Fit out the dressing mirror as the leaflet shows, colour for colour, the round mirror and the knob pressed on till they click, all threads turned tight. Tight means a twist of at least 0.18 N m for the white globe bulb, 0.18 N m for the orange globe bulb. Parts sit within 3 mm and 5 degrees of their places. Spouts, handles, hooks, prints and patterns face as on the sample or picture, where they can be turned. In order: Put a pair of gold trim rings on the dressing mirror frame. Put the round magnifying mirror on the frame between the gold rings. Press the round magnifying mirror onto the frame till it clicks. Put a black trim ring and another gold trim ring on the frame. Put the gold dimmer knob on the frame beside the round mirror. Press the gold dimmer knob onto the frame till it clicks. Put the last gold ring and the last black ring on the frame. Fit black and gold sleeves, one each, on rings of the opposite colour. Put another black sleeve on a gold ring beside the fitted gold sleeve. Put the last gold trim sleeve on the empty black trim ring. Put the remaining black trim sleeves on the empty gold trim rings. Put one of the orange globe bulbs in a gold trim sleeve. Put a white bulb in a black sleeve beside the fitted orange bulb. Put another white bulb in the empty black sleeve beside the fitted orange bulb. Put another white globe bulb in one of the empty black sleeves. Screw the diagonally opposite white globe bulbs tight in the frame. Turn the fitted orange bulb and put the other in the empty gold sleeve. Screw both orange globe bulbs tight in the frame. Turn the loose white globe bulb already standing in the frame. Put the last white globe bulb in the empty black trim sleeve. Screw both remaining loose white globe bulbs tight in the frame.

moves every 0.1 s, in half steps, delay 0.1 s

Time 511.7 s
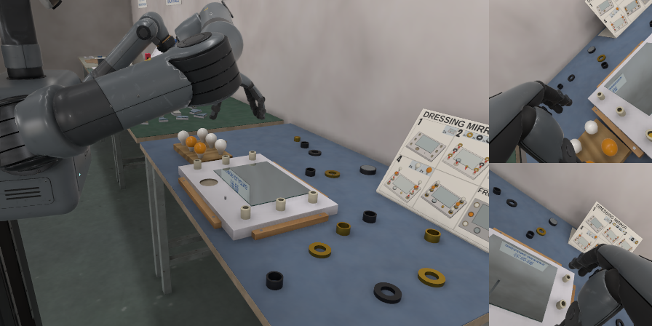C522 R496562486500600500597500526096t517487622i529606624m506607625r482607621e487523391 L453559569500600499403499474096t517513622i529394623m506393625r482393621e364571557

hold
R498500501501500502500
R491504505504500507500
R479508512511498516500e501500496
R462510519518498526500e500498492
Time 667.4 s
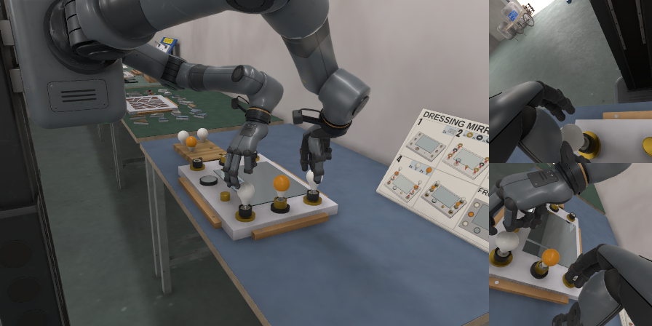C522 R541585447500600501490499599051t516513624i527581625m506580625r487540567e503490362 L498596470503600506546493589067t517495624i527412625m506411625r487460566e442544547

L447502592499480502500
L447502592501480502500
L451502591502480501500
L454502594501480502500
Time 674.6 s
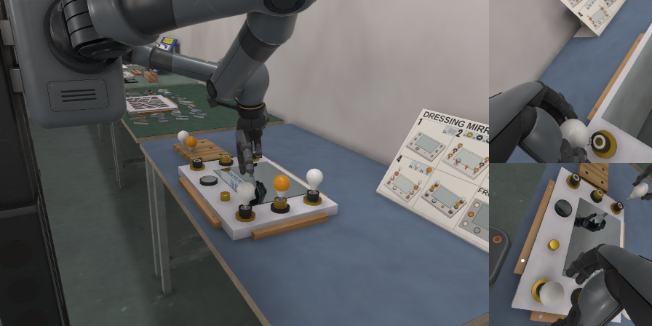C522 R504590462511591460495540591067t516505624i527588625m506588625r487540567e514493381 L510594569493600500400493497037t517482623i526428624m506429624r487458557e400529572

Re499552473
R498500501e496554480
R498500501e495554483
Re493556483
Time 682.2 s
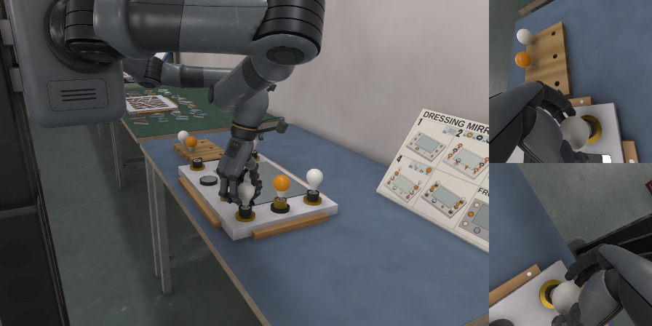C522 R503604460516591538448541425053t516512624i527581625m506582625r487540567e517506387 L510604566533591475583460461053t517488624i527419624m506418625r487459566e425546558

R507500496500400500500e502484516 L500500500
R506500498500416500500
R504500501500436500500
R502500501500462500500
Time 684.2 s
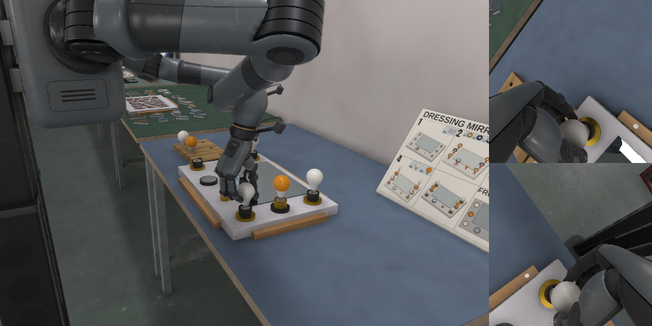C522 R502604460533591526419541458036t516517623i526571625m506569624r487540563e516508386 L511604568494591459506459409036t517482624i526429624m506429625r487459564e423540563

R496500509500606500500i499486497r500500497e495512481 L509500495500602500500t502481496r500500497
R499500511502606499500m500489497r500500497e494510479 L509500495500602500500r500500497
R501500510502608499500 L509500493500600500500r500500497
R505500509500608500500r500501497 L508500491499602498500
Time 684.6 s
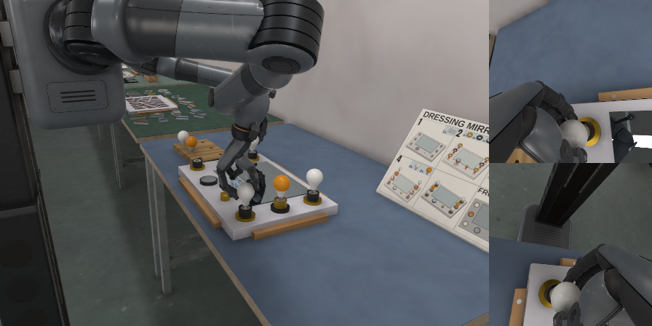C522 R502604461541591494414541530036t517517624i526570625m506568625r487540560e515511381 L511604567467591474441459430036t517482623i526430624m506430625r487459560e422537565

R507500509500608500500 L507500490499602498500r500499497e495482505
R507500509502610499500 L505500488499602498500e497480505
R508500506502608499500t501521496r500501499 L503500489500600500500e499484504
R509500504502610499500 L501500487502602499500t502480496r500499499e499490504
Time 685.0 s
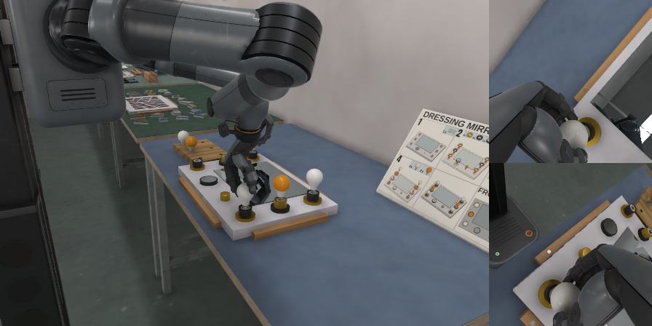C522 R503604462524591466463541583036t516516624i526569625m506567625r487542557e514515378 L511604566458591504409459491036t517483623i526430624m506430625r487458557e421533566

R509500502500608500500 L501500487500602500500e505488503
R510500499500608500500 L499500490498602501500
R510500497499608498500 L497500490500602500500
R509500495499610498500 L495500491500604500500
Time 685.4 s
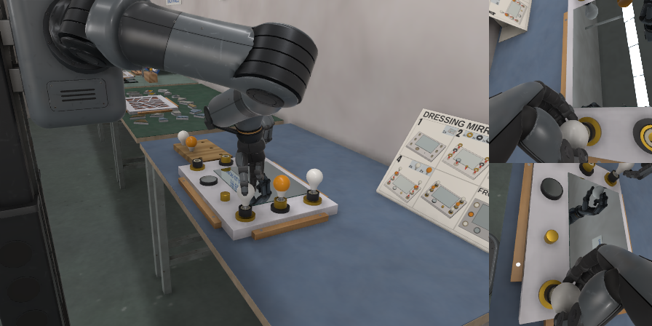C522 R504604462491591459536541584036t516516624i526569625m506567625r487542557e511522375 L511604566473591533429459557036t517483623i526431624m506431625r486458556e422531567

R507500494500608500500 L493500491498602501500
R504500493500608500500 L492500494498600501500
R504500491499608498500e495524504 L493500496500602500500
R502500491499610498500e496524507 L491500496500604500500
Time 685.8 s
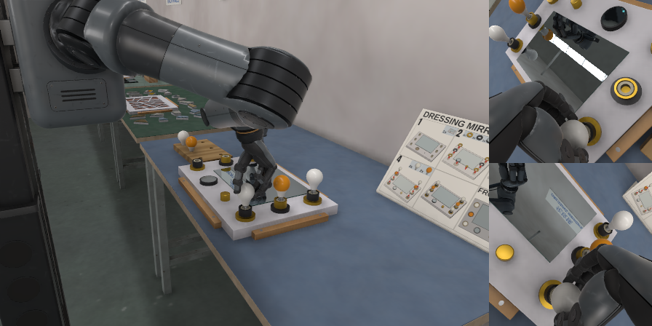C522 R505604461465591479586541531036t515516623i526569625m506567625r487542557e510528374 L510604566504591542489459590036t518483623i526431624m506431625r486458556e423530566

R499500490500608500500t504522496i499488497r500501499e493526506 L491500498499602502500
R497500490500608500500e493528504 L492500500499604502500
R495500491500608500500e491532507 L494500502501602502500
R491500492498606501500e490534507 L494500502501604502500
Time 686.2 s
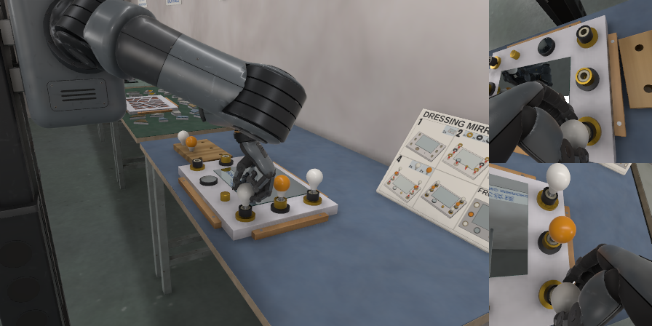C522 R504605460461591512581541458036t516516624i526569625m506567625r486543556e508534375 L510604566532591528555459573036t518483623i526430624m506431625r486458556e426528566

R493500496498588501500e491528507 L495502504501604502500t499480496
R493500498500564500500 L497502505501600502500
R496500499500536500500 L499500502501584502500
L501500502501560502500
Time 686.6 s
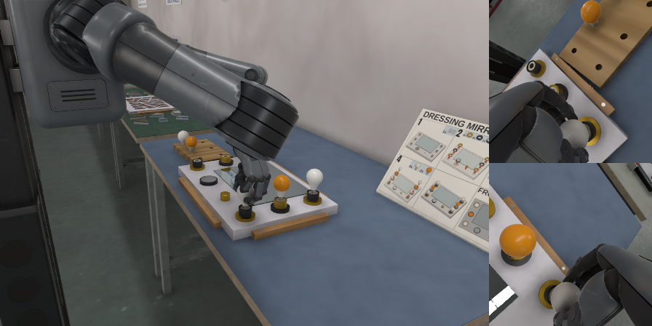C522 R504605459471591529551541424036t516517624i526570625m506568625r486543556e506539375 L509604567542591500589459518036t518483623i526430624m506431625r486458556e428527565

L499502498501534502500
hold
L499500496
hold
